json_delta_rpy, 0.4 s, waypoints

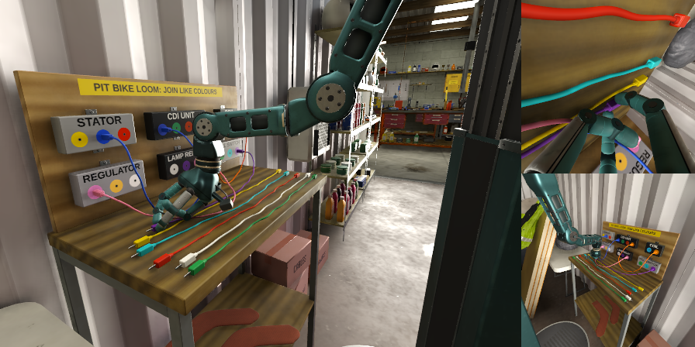R 549 104 6, 51 53 -67, 47 48 74, 31, tips 0 30 107, 18 10 153, -18 10 152. Base. Camera 203 560 267, 25 -93 -27, -97 -25 -2

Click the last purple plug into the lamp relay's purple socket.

{"arm": {"position": {"x": 0.1, "y": 0.1, "z": -0.2}, "grip": 0.04, "thumb": {"thumb_x": 0.0, "thumb_y": -0.1, "thumb_z": 0.1}, "index": {"index_x": -24.1, "index_y": -14.5, "index_z": -13.5}, "middle": {"middle_x": 20.6, "middle_y": -12.1, "middle_z": -9.6}}, "base": {"forward": -0.1, "left": 0.0, "turn_left": 0.0}}
